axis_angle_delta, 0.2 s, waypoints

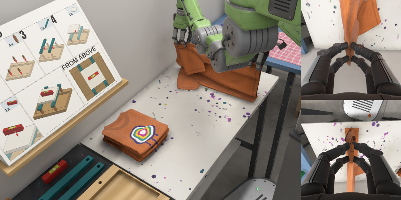R 272 -128 966, 7 7 -99, -27 96 5, 0, tips 18 -7 147, 18 8 147, -18 7 146, -18 -10 146. L 619 -33 970, 5 2 -100, -26 96 0, 1, tips 19 5 147, 18 -12 147, -18 -10 147, -18 8 147. Base. Camera -402 846 1735, 65 -42 -63, -60 -80 -8

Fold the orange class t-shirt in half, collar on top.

right position: 0.0 0.0 0.0; rotation: -0.68 0.07 -0.73 0.1; thumb: 0.0 2.4 -1.4; index: 0.0 -3.5 -2.2; middle: 0.0 -3.4 -2.2; ring: 0.0 3.4 -2.1
left position: 0.0 0.0 0.0; gripper: 0.0; thumb: 0.0 -2.4 -1.4; index: 0.0 3.6 -2.2; middle: 0.0 3.6 -2.2; ring: 0.0 -3.6 -2.3
base: 0.0 0.0 0.0
